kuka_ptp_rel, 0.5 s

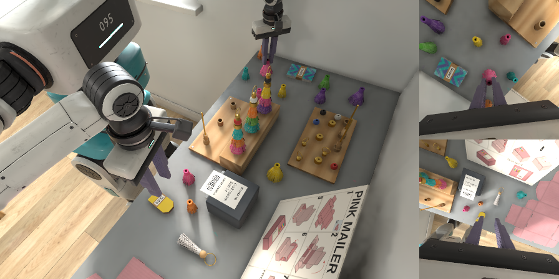R joints 106 61 -90 121 -76 98 -119, 370 -255 281, 0 0 -100, 0 -100 0, 33. L joints 87 70 -104 91 88 -73 -35, 449 441 86, 0 0 -100, -84 -55 0, 16. Torso joints 402. Base. Camera 596 -441 773, -27 53 -81, 93 35 -8

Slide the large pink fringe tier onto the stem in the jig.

R: PTP_REL {A1 0.99, A2 0.07, A3 -1.87, A4 0.25, A5 -0.14, A6 -1.09, A7 -0.11}
L: PTP_REL {A1 5.98, A2 -1.48, A3 4.53, A4 16.07, A5 0.68, A6 -10.06, A7 32.13}
L: GRIP(14.1)
SET_torso({t1 3.9})
